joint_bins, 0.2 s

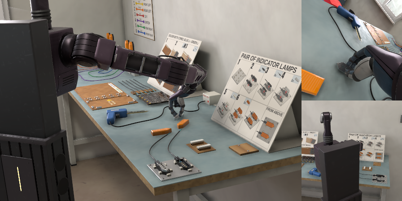R joints 56 52 -67 65 -69 69 97, 506 -277 20, 0 0 -100, 14 99 0, 9, tips 13 28 103, 20 49 105, 5 50 104, -9 34 54, -18 33 48. Torso joints 660. Base. Camera -1251 -1075 615, 85 45 -26, 44 -89 -7

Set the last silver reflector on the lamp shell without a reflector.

133 138 129 145 128 131 137 0 128 128 128 129 127 128 127 127 128 128 128 128 128 129 127 128 128 128 128
